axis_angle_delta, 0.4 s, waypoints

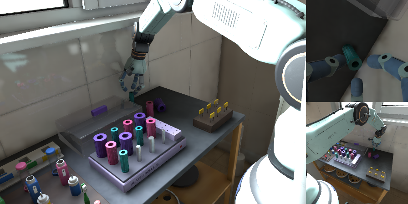R 682 -142 840, 23 15 -96, 97 2 24, 33, tips 0 -25 146, 21 12 146, -22 12 146. Base. Camera -95 445 1272, 66 -60 -46, -69 -72 -5

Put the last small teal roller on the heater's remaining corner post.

position: 0.0 0.0 -2.4; rotation: -0.48 -0.88 0.00 0.1; gripper: 1.6; thumb: 0.0 0.9 -0.2; index: -1.1 -0.6 -0.3; middle: 1.1 -0.6 -0.3
base: 0.0 0.0 0.0
